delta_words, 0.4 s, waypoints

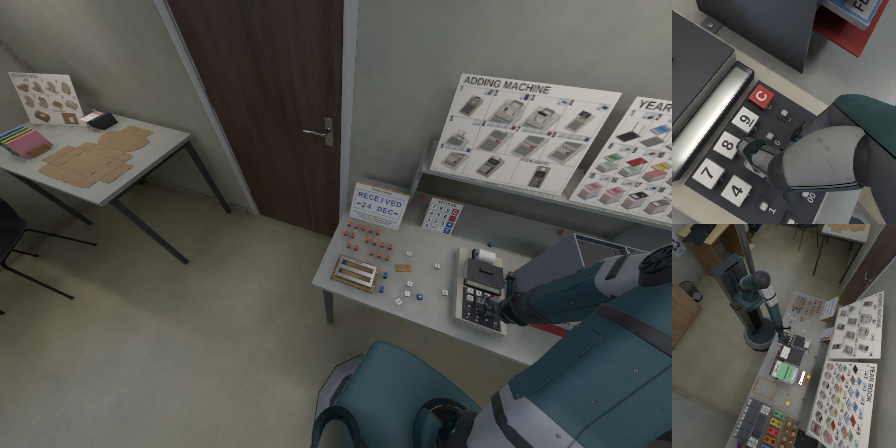R 492 787 224, -39 82 42, 80 52 -29, 0, tips 53 49 115, 20 48 121, 5 37 105. Base. Camera 851, 0 81 59, 100 0 0

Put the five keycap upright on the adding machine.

R left 1 down 5 away 1 tipaway 0t499500500i500499500m500500500 B500500500
